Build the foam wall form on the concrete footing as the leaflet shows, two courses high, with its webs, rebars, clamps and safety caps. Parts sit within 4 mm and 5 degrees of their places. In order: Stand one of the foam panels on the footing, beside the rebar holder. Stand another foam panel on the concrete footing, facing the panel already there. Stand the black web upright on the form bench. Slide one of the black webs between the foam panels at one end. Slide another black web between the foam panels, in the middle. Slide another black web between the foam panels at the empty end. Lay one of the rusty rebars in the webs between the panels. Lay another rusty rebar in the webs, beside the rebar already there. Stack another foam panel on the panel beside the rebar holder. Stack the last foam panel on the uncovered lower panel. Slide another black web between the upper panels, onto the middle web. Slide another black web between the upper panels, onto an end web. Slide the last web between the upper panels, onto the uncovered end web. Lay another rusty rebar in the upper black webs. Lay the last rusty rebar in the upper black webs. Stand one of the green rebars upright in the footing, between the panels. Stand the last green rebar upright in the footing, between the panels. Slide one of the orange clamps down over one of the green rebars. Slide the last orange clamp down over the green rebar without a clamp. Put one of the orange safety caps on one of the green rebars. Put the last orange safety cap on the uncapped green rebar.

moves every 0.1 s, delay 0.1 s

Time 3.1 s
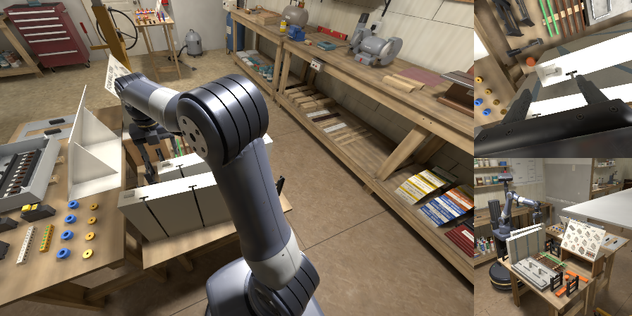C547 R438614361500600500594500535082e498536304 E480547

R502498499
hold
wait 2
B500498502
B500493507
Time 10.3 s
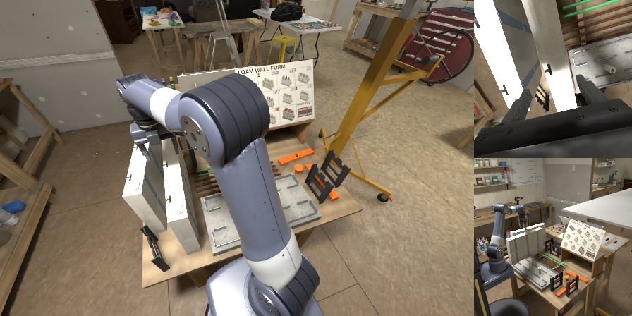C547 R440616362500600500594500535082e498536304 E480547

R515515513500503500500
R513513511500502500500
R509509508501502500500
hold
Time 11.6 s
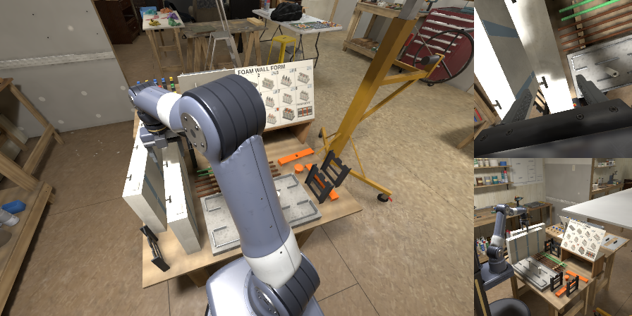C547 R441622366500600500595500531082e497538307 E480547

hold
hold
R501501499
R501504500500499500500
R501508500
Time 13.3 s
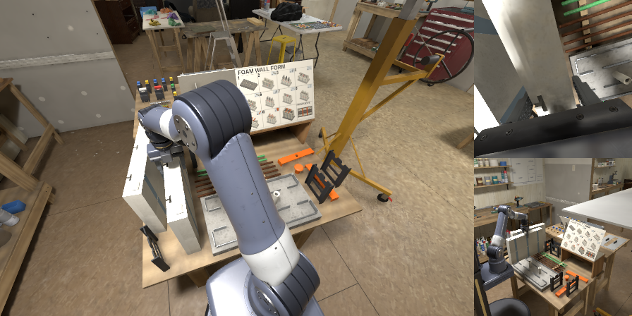C547 R441639366500600499595500532064e493541311 E480547

R501499499501500500460
R501499499501500500490
R501499500500500501490
R501500500500500501490
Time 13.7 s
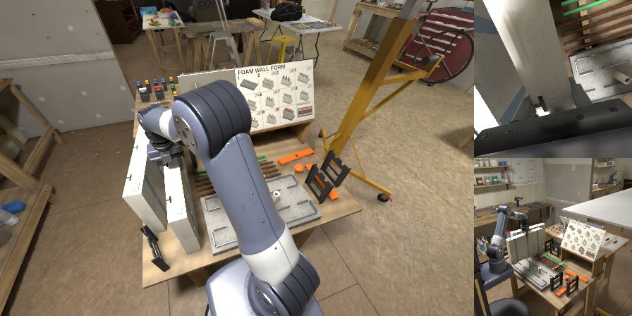C547 R441639366500600499595500532054e493541311 E480547

R501499500500500500490
hold
hold
hold
R501495499
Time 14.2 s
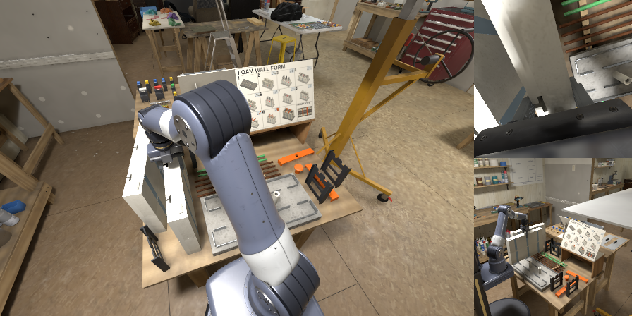C547 R441639366500600499595500532056e493541311 E480547

R501491499
R501484499
R501480500
R501482500
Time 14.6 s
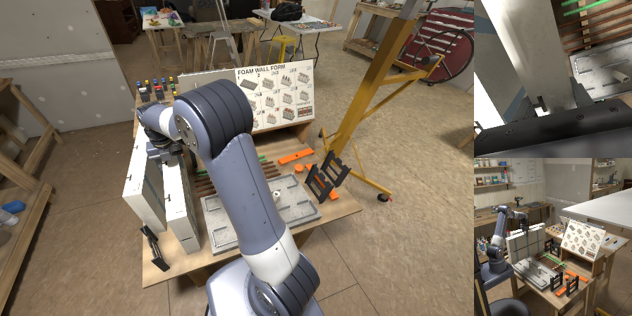C547 R441634366500600499595500532056e494540310 E480547

R502489500
R501494499
hold
hold
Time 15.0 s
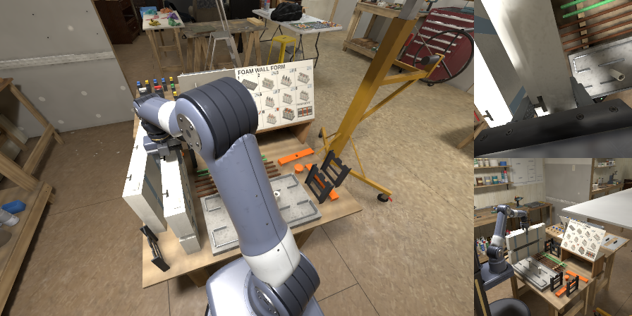C547 R441630366500600499595500532057e495539309 E480547

hold
R503495500500499500500
R507491501500497500500
R516488502501494500500
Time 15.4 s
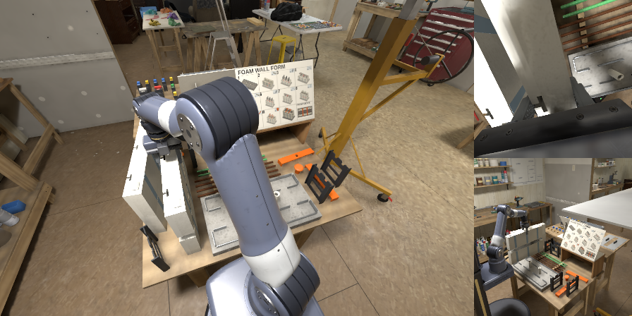C547 R442629366500600499594500534057e496539309 E480547

R526488502501491500500
R535490503500487500500
R540493505500484500500
R542495505500483500500
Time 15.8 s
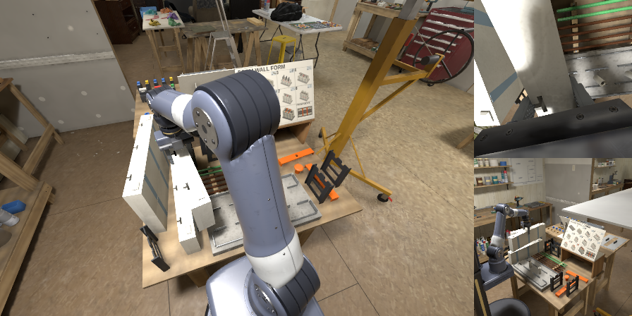C547 R456625368500600500585500552057e504535305 E480547

R541497504500483500500
R539499504500482500500
R537500504500482499500
R536501504500482499500
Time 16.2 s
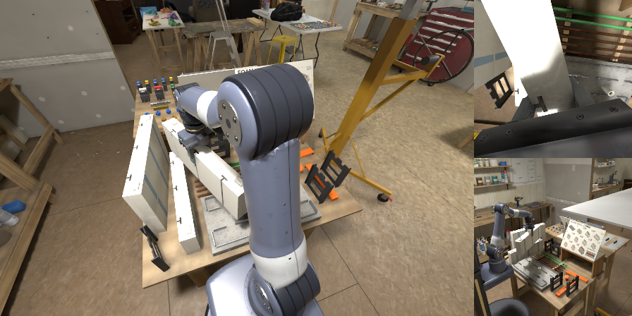C547 R472624370500600500568500573057e512532303 E480547

R536501504500482500500
R535502504500483500500
R534503504500483499500
R534505504501482499500
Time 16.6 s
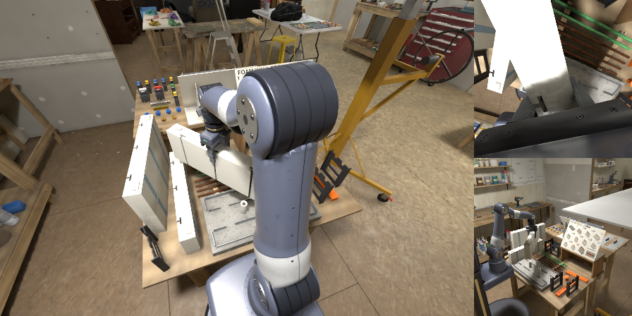C547 R488626372500600499546501589057e517531301 E480547

R534506504501482500500
R534509504500482500500
R533512503500483500500
R531517503500483500500
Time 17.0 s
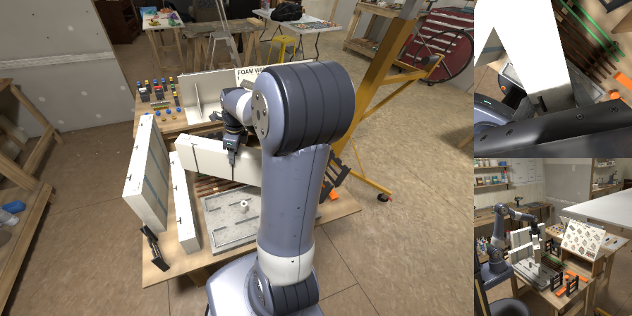C547 R502630374499600500520500598057e521530302 E480547

R530520503500482499500
R527525504500482499500
R525530503500483500500
R520535502500483500500
